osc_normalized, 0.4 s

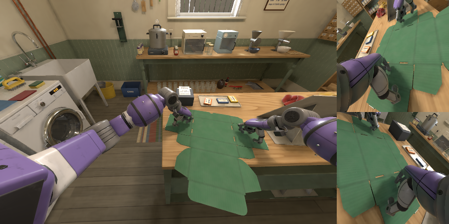R 596 -234 897, -8 -9 -99, 69 71 -12, 29, tips 16 16 107, 16 78 108, 6 44 74, -10 40 66. L 560 104 897, -9 9 -99, -71 69 12, 30, tips 16 -16 107, 16 -78 107, 6 -44 74, -10 -40 66. Base. Head 20 42. Camera 138 29 1379, 69 26 -67, 35 -94 0

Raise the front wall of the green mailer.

[-0.006, 0.006, -0.096, 0.000, 0.000, 0.000, 0.39, 0.000, 0.000, 0.000, 0.000, 0.000, 0.000, 0.000, 0.000, 0.000, 0.000, 0.000, 0.000, -0.002, 0.007, -0.100, 0.000, 0.000, 0.000, 0.39, 0.000, 0.000, 0.000, 0.000, 0.000, 0.000, 0.000, 0.000, 0.000, 0.000, 0.000, 0.000, 0.000, 0.000, 0.000, 0.000, 0.000]
